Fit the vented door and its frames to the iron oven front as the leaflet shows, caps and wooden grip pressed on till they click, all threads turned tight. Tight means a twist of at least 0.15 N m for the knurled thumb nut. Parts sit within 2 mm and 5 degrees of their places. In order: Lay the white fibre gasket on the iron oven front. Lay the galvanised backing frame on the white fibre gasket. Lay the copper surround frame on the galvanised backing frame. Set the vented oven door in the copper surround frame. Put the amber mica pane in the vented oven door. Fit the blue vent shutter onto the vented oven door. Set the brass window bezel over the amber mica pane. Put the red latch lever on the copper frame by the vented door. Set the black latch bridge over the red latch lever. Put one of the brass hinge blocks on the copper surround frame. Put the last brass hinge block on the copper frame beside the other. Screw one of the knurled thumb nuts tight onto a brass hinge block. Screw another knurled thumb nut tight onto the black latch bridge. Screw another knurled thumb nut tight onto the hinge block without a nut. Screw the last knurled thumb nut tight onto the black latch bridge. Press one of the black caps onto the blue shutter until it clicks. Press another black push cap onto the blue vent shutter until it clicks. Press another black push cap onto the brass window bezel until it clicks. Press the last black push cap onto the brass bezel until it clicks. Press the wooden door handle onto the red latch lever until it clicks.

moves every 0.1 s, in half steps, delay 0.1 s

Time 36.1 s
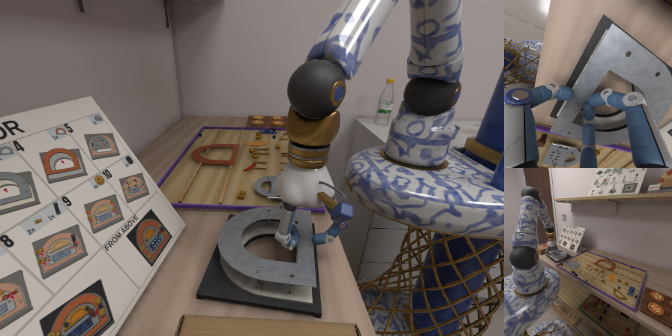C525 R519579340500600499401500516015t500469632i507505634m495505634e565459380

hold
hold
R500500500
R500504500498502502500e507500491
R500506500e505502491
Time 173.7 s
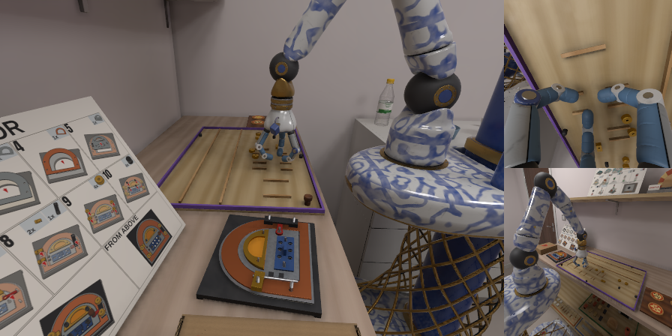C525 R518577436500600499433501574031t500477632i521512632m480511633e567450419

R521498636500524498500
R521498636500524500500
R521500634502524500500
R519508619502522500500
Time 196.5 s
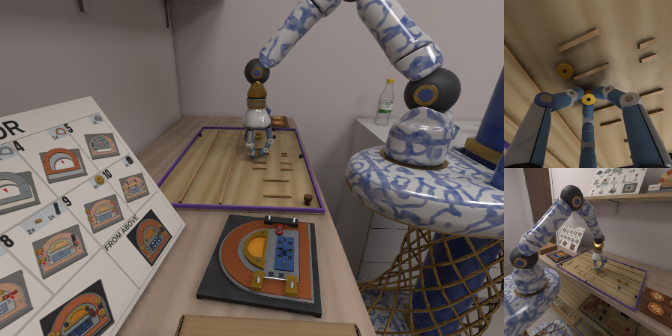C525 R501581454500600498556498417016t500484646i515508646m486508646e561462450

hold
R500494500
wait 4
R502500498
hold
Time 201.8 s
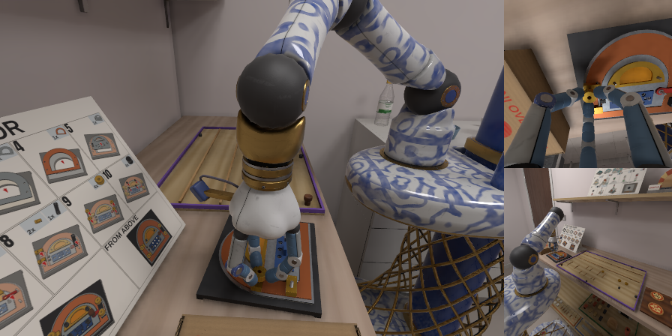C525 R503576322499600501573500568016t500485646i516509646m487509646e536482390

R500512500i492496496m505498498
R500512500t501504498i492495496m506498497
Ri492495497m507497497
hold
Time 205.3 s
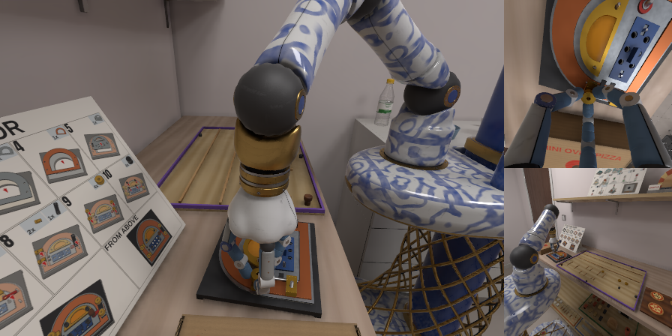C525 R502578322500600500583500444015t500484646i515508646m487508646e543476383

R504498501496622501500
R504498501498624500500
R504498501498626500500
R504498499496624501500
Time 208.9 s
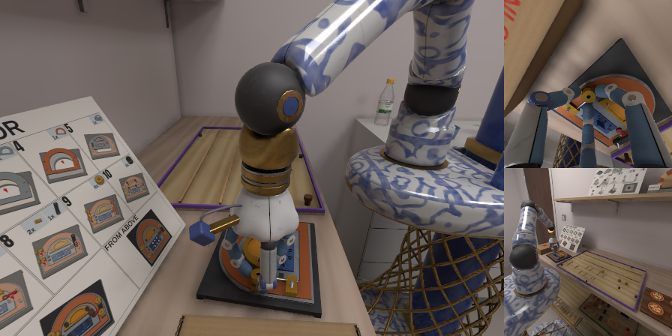C525 R503578323500600501466499594026t500479647i518510647m482510646e561474363

R498498500502376500500
R500498500502376498500
R500500500502376498500
R500500500502374500500
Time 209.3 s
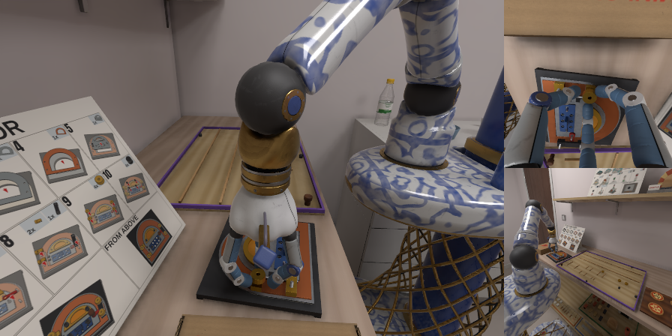C525 R502578323500600500406500533026t500479647i518511647m482510647e557473368

R500500500502376500500
R500500500502376500500m499501500
R498500500504374499500
R500500500504376499500
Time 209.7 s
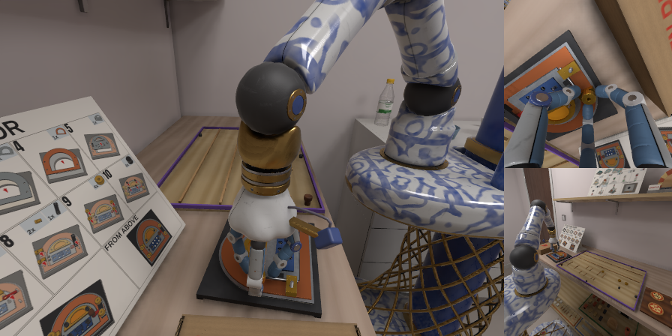C525 R502578323500600500415500447026t500479647i518511647m481511647e552473373

R500500500504376499500
R500500500504376497500
R498500500504376497500
R498498500502376500500
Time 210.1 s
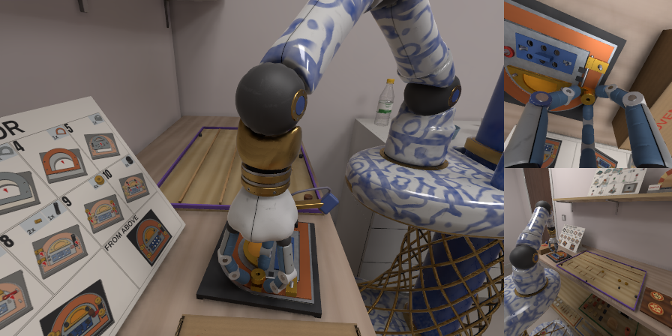C525 R502578323500600501488501401027t500479647i518511647m481511647e548474378

R500498500502376500500
R500500502504374499500
R500502500504376499500
R500500500504376499500
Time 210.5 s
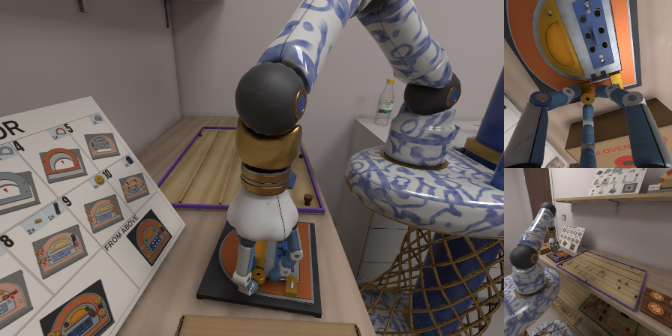C525 R502578323500600500570500429027t500479647i518511647m481511647e543476383

R500500500504376499500
R500500500504376499500
R500500500504376499500
R500500500504376499500
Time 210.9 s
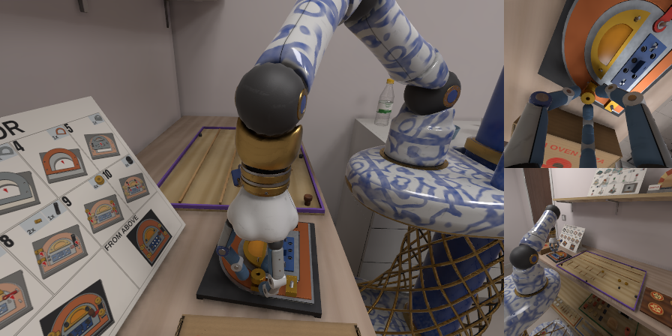C525 R502578323500600501600500509027t500479647i518511647m481511647e539479387

R500500500502388500500t500505500i495497500m505497500
R500500500502412500500i491495500m509495500
R500500502502444500500t500506500i496498500m506496500
R500500500t500506500i500500499m505497500
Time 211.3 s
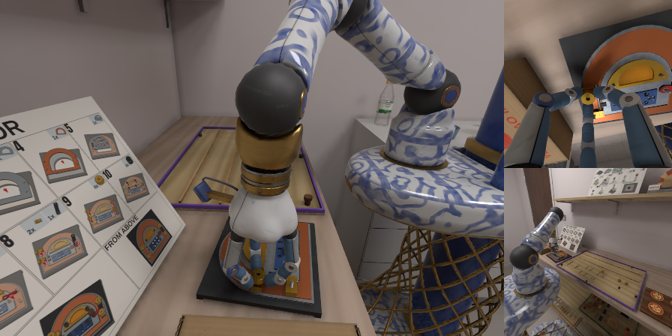C525 R502578323500600500574500567018t500483647i514509648m485508648e536482390

R500500500500494500500t500504498i495497497m505498497
Rt500507496i490494495m510496494
Rt500509495i487492494m513494493
R500500500500514500500t500508496i490494495m511495494
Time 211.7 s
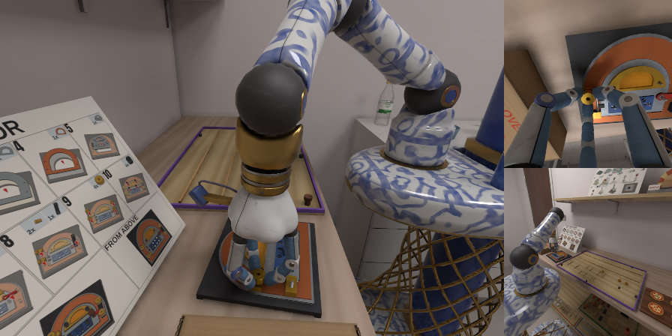C525 R502578323499600500572500569016t500484647i514508646m486508647e536482391

R502500500500538500500
R502498500498570500500
R500498500496598501500
R500498500496616501500i488497495m510493495
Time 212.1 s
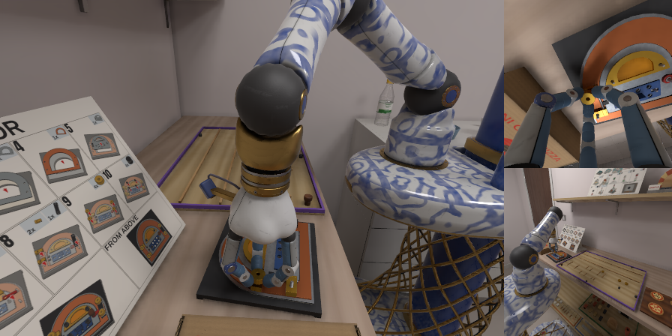C525 R502578323500600500595500530016t500484647i515506646m487509646e538480388

R500498500496622501500t500509496i487496494m511492494
R502498500496624501500t500510495i485495493m512491493
R502498500496626501500m513491492
R502498500496626501500
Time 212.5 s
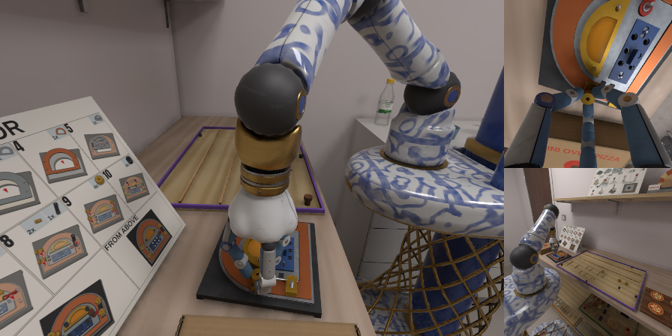C525 R502579323500600500584500446015t500484646i514507646m486508647e542477384

R502498500496626501500m514492492
R500498500496626501500
R500498500498624500500
R500498500498624500500
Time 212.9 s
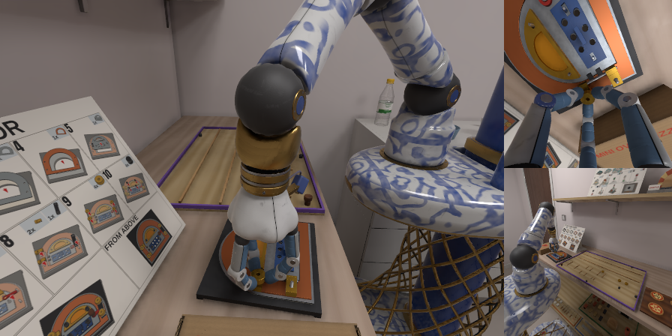C525 R502579323500600500510500401015t500484646i514507646m486508647e547475379

R502498500496624501500i486496493m514491492
R502498502496624503500
R502498502498624500500
R502498502498626500500
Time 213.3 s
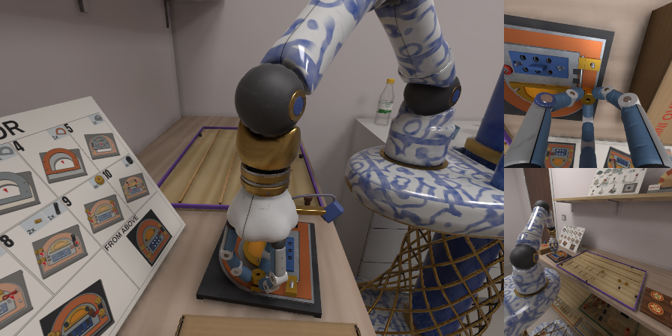C525 R502579323500600500429500429015t500485646i513508646m485508647e551473374

R500498502496626501500
R502498502498624500500
R502498502498624500500
R502498502498624500500
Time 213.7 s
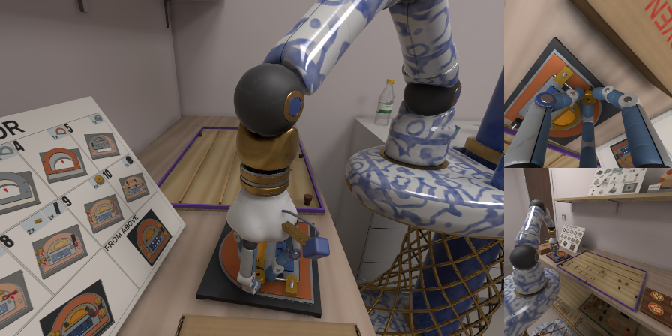C525 R502579322500600500401500511015t500485646i514508646m486509647e556473369

R503498504498624500500
R503498504498624500500
R503498504498626500500
R505498503498626500500
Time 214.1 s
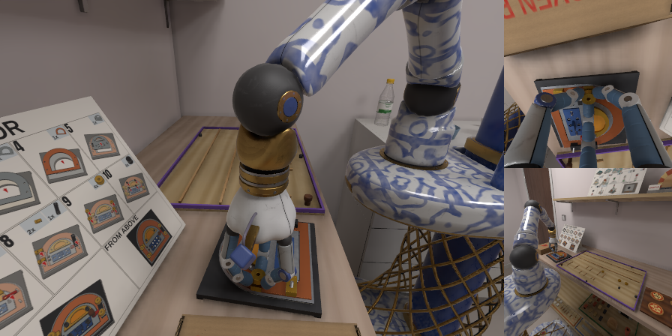C525 R502579322500600500447500585015t500485646i515508646m487509647e560474364

R505498503498624500500i484496493
R505498503500624500500
R507498503500624498500
R507500503500612500500t500505498i491498497m507495496
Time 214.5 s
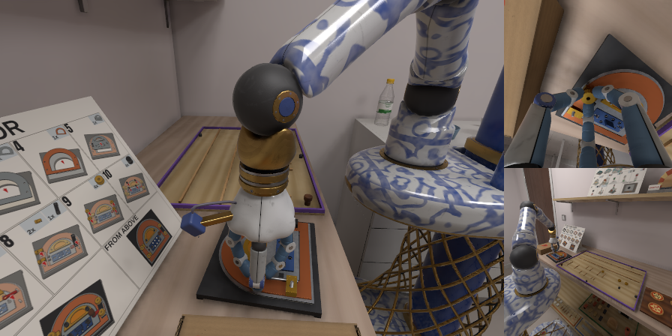C525 R502579322500600500532500595016t500484646i515507647m487508647e565475359

R507498503500588500500t500501500i500501500m500501500
R506498501500556500500t500500499i501501500m499501500
R504500501t500500499i501502500m498502500
R502502502500506498500t500499499i501501499m497502500
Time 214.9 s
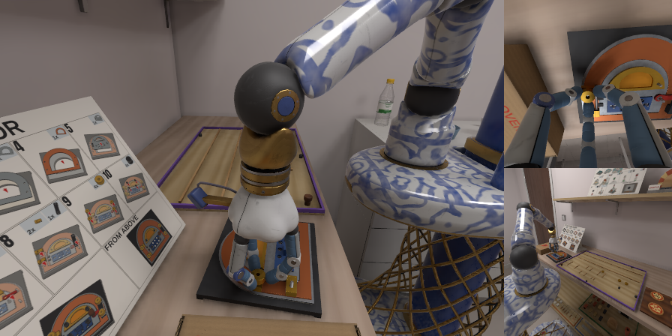C525 R502578322499600500570500572020t500481647i517508647m486509647e567476356

Rt500499499i502501499m497502500
Rt500499499m497502500
R500500502500488500500t500499499i502501500m498501500
R500500502500464500500
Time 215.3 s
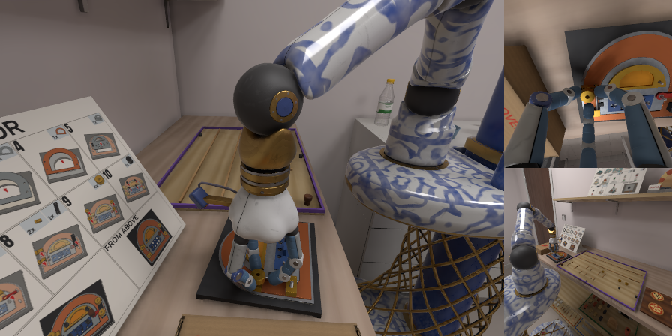C525 R502579323500600500568500573025t500479646i518509646m483511647e567476357

R500498500502434500500
R500498500502404502500
R500498500502384500500t500501500
R500498500502376500500t500500501i500501500m499500500
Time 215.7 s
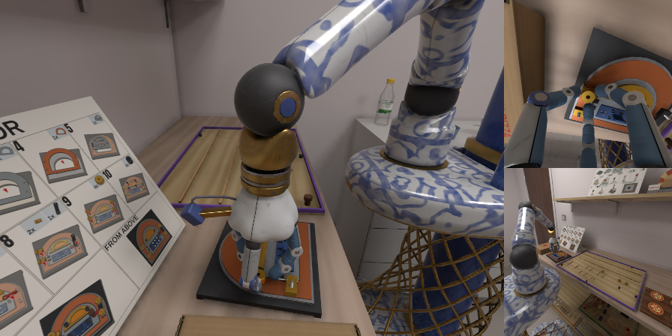C525 R503578323500600501512499599026t500479646i519510646m483511647e564475360

R498500500502376500500
R500500500502374500500
R500498500502374498500
R500498500502376498500
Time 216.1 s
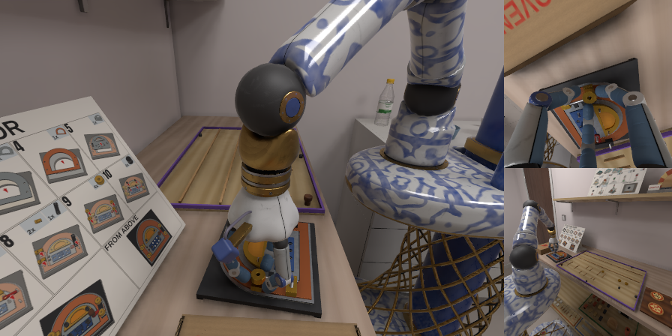C525 R503578323500600501431499572027t500479647i519511646m482511647e559473365

R498500500502376500500
R500500500502376500500
R500500500502376500500
R500500502502376500500
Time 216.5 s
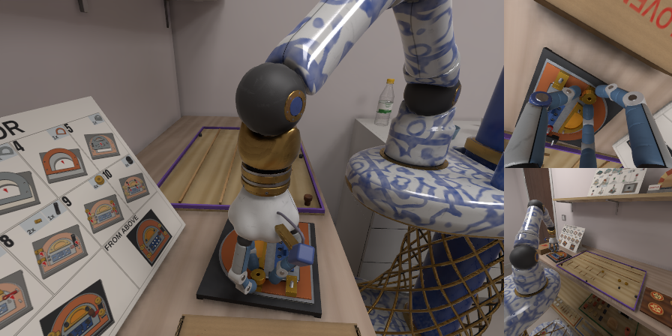C525 R502578323500600500400500491027t500479647i519511646m482511647e555473370

R500500500502376500500
R500498500504376499500
R500500500504376499500
R498500500504378497500
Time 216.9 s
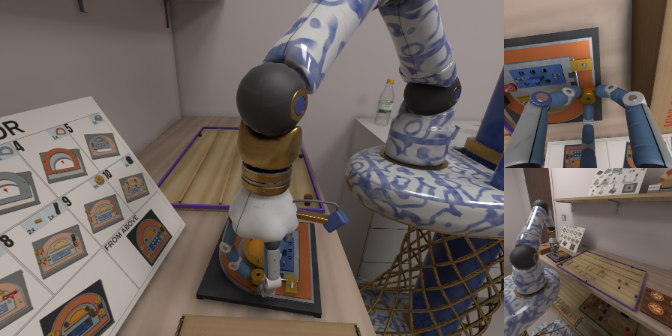C525 R503578323499600500436500423027t500479647i519511646m482511647e552473374

R500500500504374497500
R500500500504376499500
R500500500502376500500
R500500500504376499500
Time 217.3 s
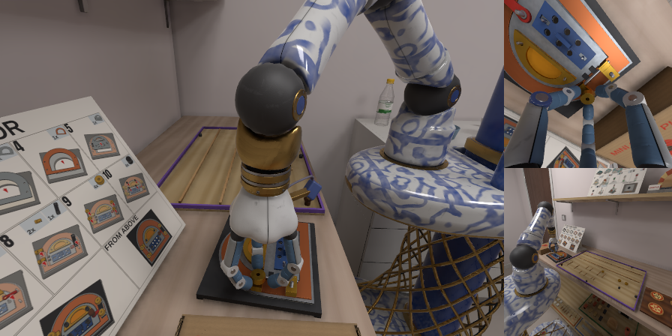C525 R503578323500600500530500405027t500479647i519511646m482511647e546475381

R500500500504376499500
R500500500504374499500
R500500500504376499500
R498500500504376499500
